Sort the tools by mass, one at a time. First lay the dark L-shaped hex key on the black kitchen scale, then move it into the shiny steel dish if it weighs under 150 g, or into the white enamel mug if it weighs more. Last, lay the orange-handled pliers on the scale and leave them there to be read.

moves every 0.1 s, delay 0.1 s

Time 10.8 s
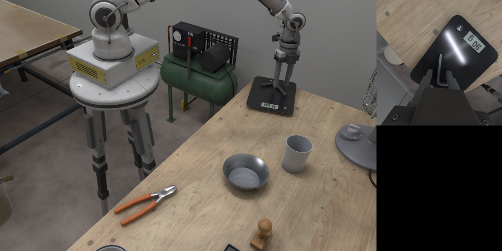C541 R589665492501600495403500475036e514557503

R500507500
hold
hold
R500500500500500500464
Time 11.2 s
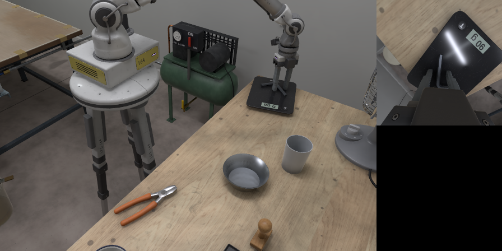C541 R589668492501600495403500475036e515559503

hold
hold
hold
hold
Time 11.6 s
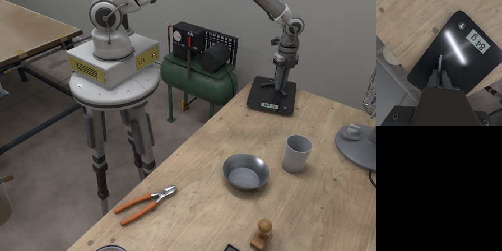C541 R589668492501600495403500475010e515559503

hold
hold
hold
R500489500
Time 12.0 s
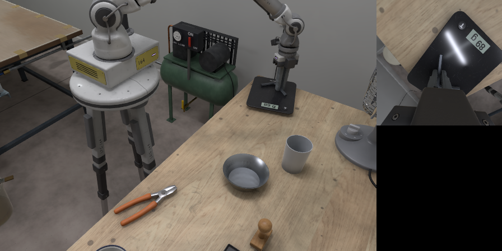C541 R589668492501600495403500475010e515559503

R500477499
R498462494499500500500
R495456487498500500500
R489461472497500499500
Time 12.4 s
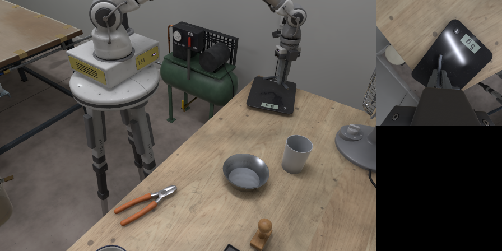C541 R588657490501600494403500475010e513555502

R484473457495500499500
R481486446493500498500
R481495444493500498500
R480500444493500498500
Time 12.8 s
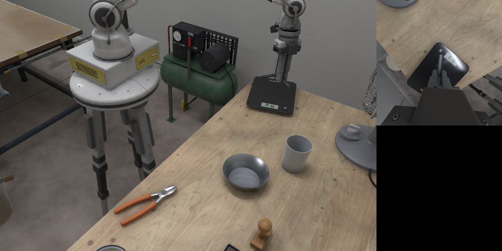C541 R582647473504599487403500475010e507543499

R480500443493500498500
R479499445493500498500
R479499444493500499500
R480499444493500499500
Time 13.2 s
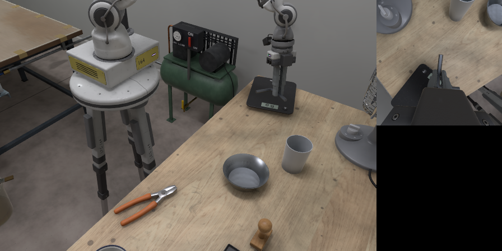C541 R573647451506597478403500474010e504538493

R480499444493501498500
R480499445493500498500
R480499445493500498500
R480499444492500498500
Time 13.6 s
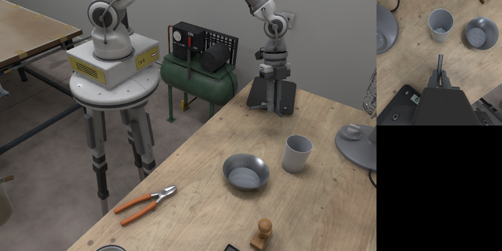C541 R564647428508594468403500475010e501536486

R479499444492500498500
R480499445493500498500
R480499444493500498500
R480501445493500498500
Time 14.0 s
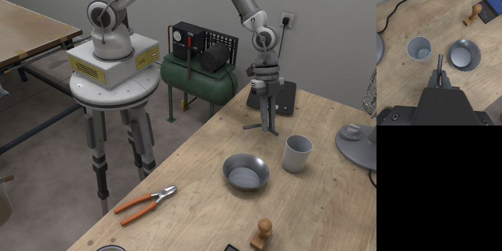C541 R556647406511590459403500475010e500536479

R480505447493500498500
R483519454494500499500
R487531464495500499500
R492537479
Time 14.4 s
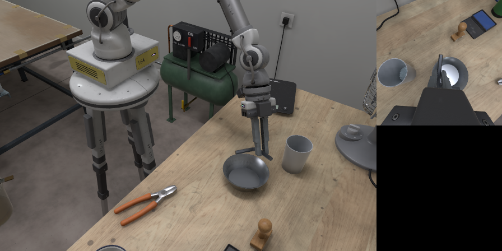C541 R548652386512586451403500475010e500540470

R496534491
R500525498
R500517500
R500508500
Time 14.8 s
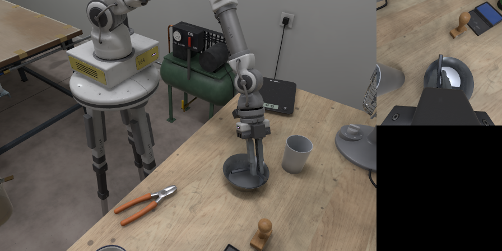C541 R546664381513585450403500475010e505549465

hold
hold
R500500501
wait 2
R500500500500500500510
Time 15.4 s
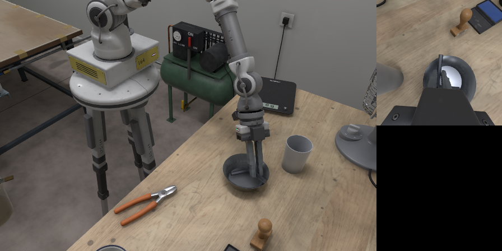C541 R546666382513585450403500475010e505551465

R500500500500500500508
hold
hold
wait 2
R500492500
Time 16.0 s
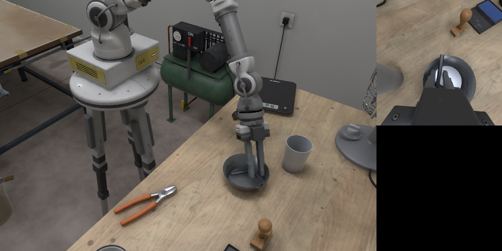C541 R546666382513585450403500475018e505551465

R499482499500501500503
R494470498501503500500
R486465496503507500508
R469472492506514501500
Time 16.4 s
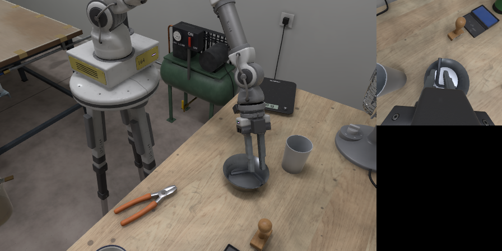C541 R545657381512586450403500477027e503546465

R454483489509521502508
R446495487511525501500
R444501486512526500508
R444505487512526499500
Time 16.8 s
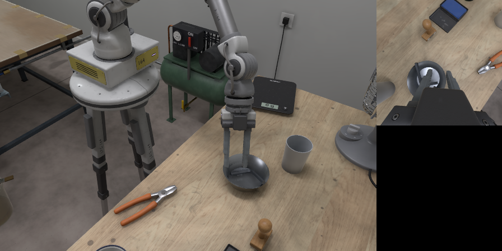C541 R526651377498592460400500506043e496539462

R444506487512527498508
R445506487512527496500
R447505487511526495508
R447505487511526495500
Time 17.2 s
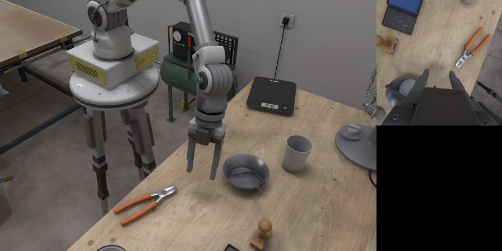C541 R504654372490597478410500543059e488539450

R448505487510526494507
R450505487509525493500
R453504488508523493503
R462503490506519494500
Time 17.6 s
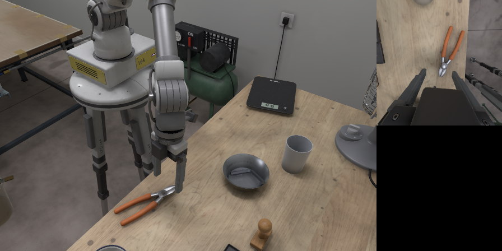C541 R483656367495600495430500572070e477539439

R474502493504514495500
R487502496
R495503498
R500502500500500500500
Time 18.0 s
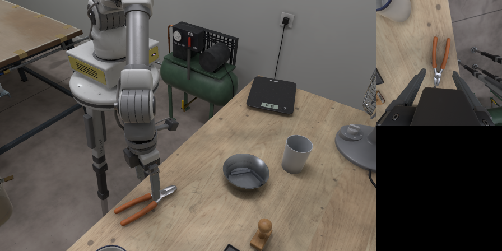C541 R473657365500600500443500582070e469540433

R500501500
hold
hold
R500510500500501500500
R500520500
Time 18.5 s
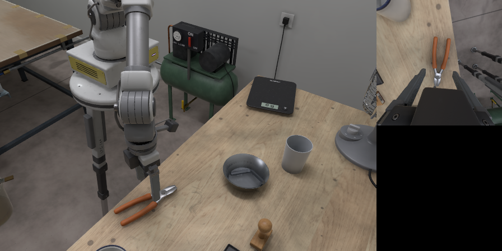C541 R473657365500600500443500582070e469541432

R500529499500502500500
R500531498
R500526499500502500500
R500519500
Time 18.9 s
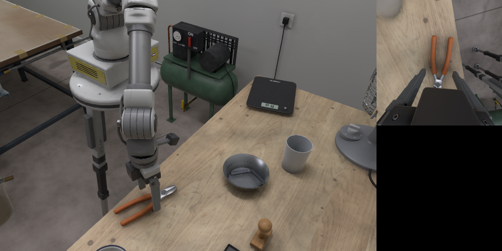C541 R473669365500600500445500584070e470547428

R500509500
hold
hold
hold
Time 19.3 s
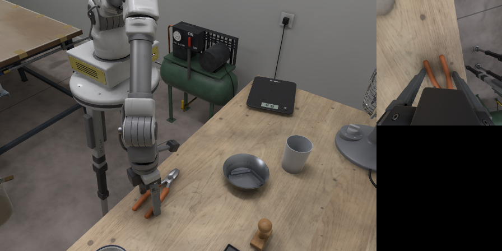C541 R473672365500600500446500584070e470550427

R502499502500497500503
R504497505500493500506
R506496509500489500500
R507496511500486500500
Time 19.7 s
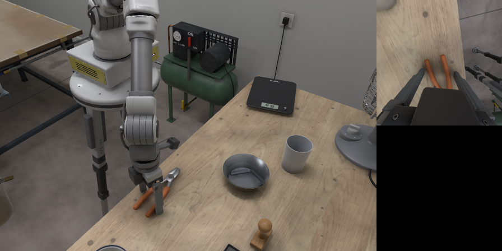C541 R474671366500600500441500581076e470549427

R509498513500483500500
R509500513500483500495
R507503512500485500500
R506504510500488500500
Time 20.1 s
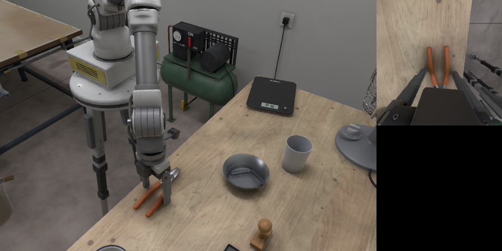C541 R478671371500600500424500566071e470546429

R504503507500491500500
R503502505500494500500
hold
R501500500500499500500
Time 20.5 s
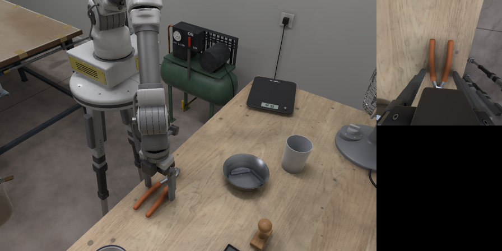C541 R479672373500600500417500556071e470545430

hold
R500500500
hold
R500500500500500500460
R500500500500500500460
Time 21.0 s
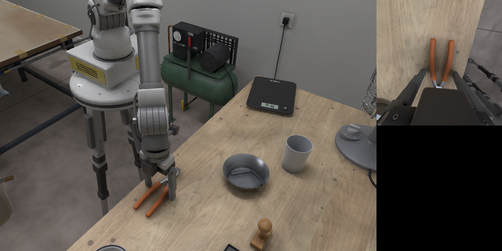C541 R480672373500600500417500556071e470545430

R500500500500500500460
R500500500500500500460
R500500500500500500490
R500500500500500500490
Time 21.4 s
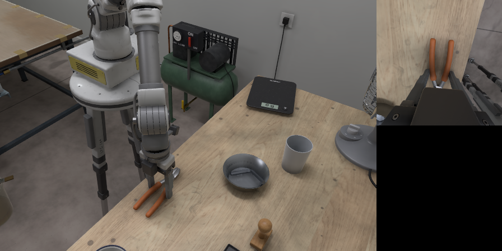C541 R480672373500600500417500556049e470545430

R500500500500500500490
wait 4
R500489500
R500476501
R504460504
R510453511
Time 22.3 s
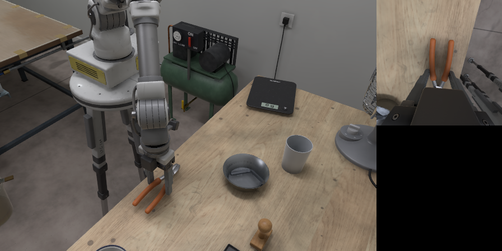C541 R480666374500600500417500556049e470542432

R520459523
R528473535
R536487543
R538495545
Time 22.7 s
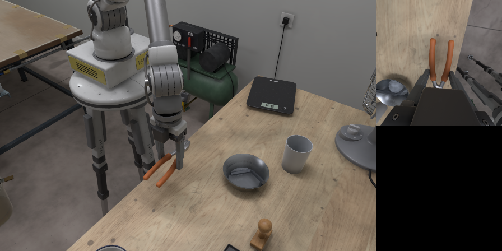C541 R489652384500600500417500556049e471531443

R538499545
R538500545
R538500545
R538499546
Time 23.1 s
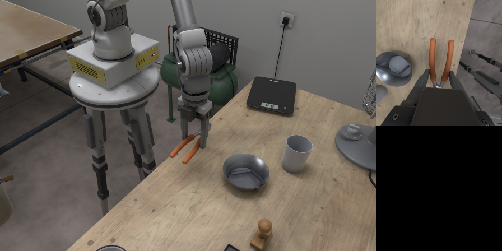C541 R505651402500600500417500556049e478527455

R537499545
R538499545
R538500545
R538500546
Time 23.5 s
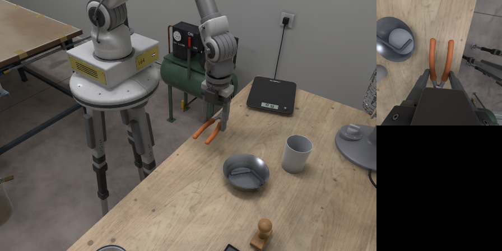C541 R520651420500600500417500556049e484526466

R538500546
R538499546
R538499545
R538499545
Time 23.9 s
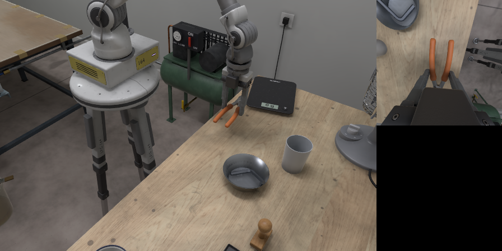C541 R536651439500600500417500556049e490527477

R538500546
R539500546
R538500545
R539499545
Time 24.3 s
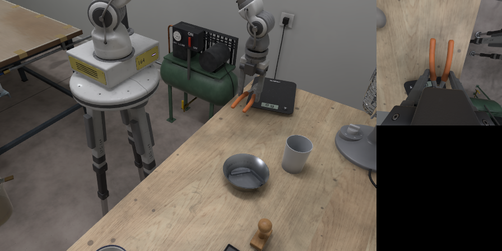C541 R552651457500600500417500556049e496530487

R538499545
R538499546
R538500546
R537502545
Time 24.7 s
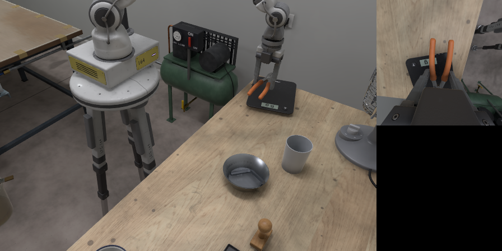C541 R568651475500600500417500556049e502536497

R535512541
R531522537
R520530524
R510531511
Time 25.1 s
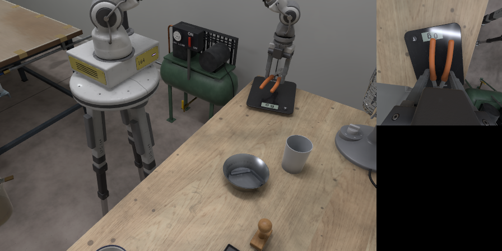C541 R582657491500600500417500556049e509548504

R503526502
R501518500
R499509500
hold
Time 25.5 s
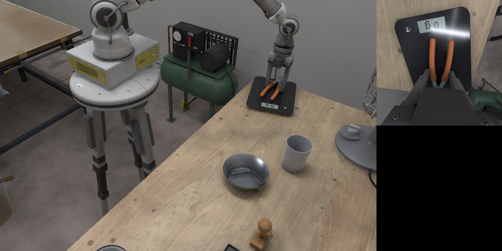C541 R583667493500600500417500556049e513555506

hold
R500500499500500500521
hold
hold
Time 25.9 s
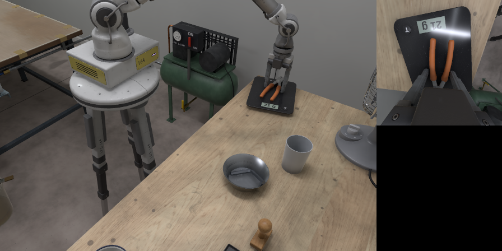C541 R583667492500600500417500556063e514556505

hold
R499498501
R499489501
R499477500
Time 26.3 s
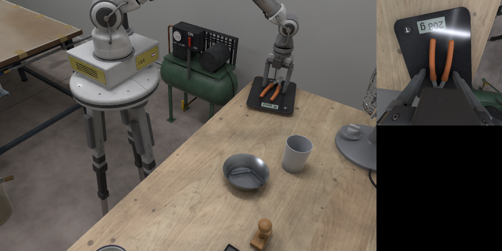C541 R583667492500600500417500556070e513556505

R495462500500500500503
R488453500500500500507
R479450500
R473455500500500501503
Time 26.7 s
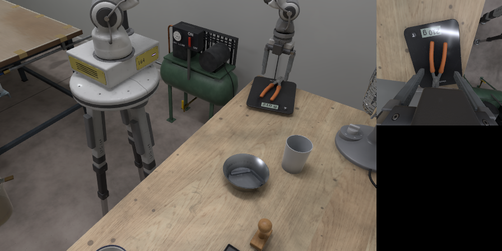C541 R580651492501600500417501556077e508546506

R475465500
R482475500
R491487500
hold
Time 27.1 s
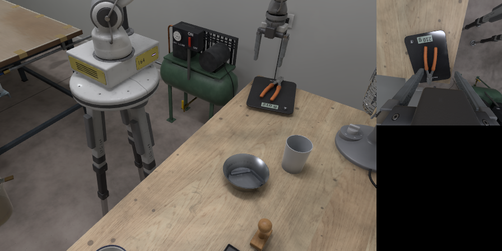C541 R571638493500600500417500556080e498533507

R499500500
hold
hold
hold
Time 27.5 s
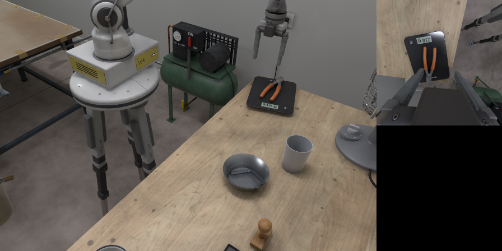C541 R571637493500600500417500556080e497532507

hold
hold
hold
hold
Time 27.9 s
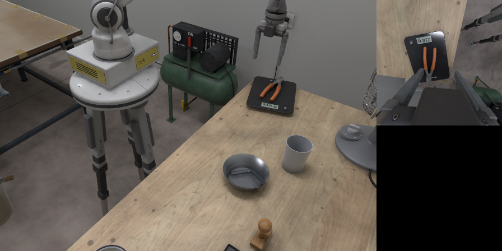C541 R571637493500600500417500556080e497532507

done
